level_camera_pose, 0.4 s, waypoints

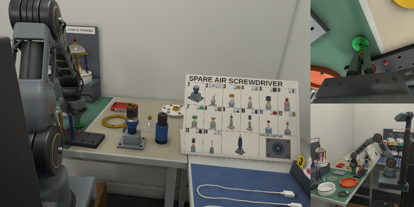R -327 409 811, 0 100 0, 91 0 -41, 10. Base. Camera 447, 2 36 93, 100 -5 0
R418602453500600500591500459010 B500500500

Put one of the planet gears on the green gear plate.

R418605453500600500591500459000
